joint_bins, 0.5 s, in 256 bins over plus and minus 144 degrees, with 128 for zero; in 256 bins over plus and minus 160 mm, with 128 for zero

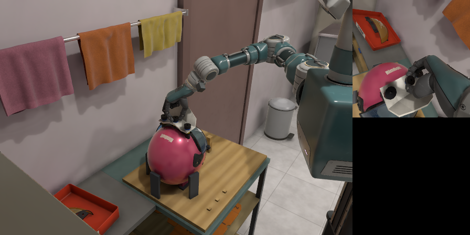R joints 87 84 -94 122 62 -55 42, 483 -295 1093, 1 0 -100, 99 10 1, 18, tips 13 31 124, 24 62 125, 6 66 125, -10 43 56, -22 42 51. Torso joints 824. Base. Camera 330 646 1639, 14 -86 -50, -99 -16 0

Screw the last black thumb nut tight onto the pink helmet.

127 126 129 130 122 121 141 9 129 127 128 128 128 128 128 128 128 128 128 128 128 128 128 128 128 128 128
